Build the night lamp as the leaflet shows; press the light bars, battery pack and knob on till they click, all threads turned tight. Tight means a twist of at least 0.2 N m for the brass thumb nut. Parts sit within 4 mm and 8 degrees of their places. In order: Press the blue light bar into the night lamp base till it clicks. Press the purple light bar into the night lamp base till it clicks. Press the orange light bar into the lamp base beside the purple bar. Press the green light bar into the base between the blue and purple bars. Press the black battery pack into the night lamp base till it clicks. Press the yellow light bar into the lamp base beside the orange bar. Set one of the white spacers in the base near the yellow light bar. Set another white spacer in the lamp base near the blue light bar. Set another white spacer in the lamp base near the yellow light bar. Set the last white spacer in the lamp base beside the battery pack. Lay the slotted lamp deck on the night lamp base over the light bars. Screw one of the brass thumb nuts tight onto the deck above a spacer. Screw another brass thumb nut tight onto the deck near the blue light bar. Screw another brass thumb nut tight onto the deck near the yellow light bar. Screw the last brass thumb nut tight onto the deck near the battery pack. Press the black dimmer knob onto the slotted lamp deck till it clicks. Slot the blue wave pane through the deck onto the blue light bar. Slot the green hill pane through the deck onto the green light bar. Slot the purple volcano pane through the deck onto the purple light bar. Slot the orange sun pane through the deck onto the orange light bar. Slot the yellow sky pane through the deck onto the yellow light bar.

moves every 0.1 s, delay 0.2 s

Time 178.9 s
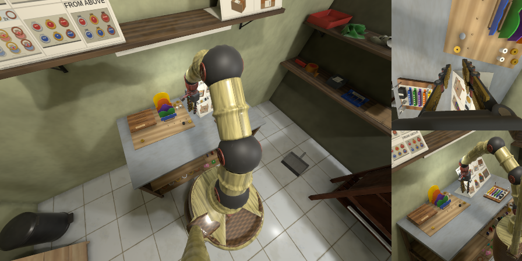C558 R489683414501600500435501576030e513554334

R468504550
R471509548501502502500
R478516538501502501500
R486520526
R493519512
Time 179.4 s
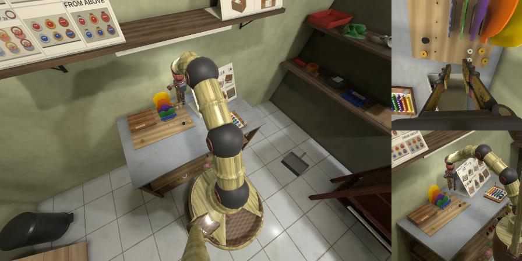C558 R472686436501600499440501580030e505568348

R498515504
R501510500
R502507500
R501503500
hold
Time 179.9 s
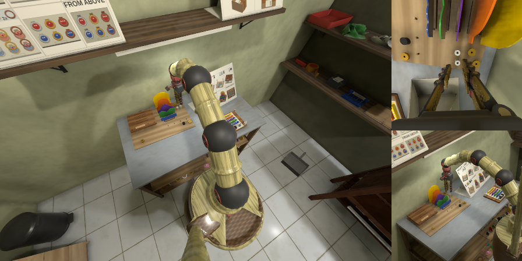C558 R467695443501600500440501580030e502579355

hold
hold
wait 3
R502498499
hold
hold
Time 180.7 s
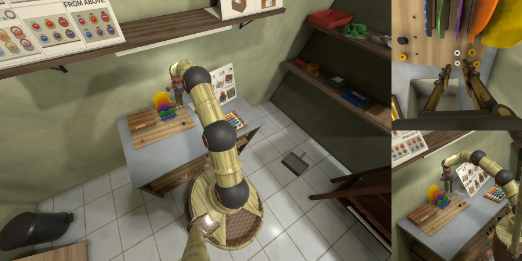C558 R468696443500600500440500580030e502579355

hold
R500507499
R499516499
R499520499
R500516500
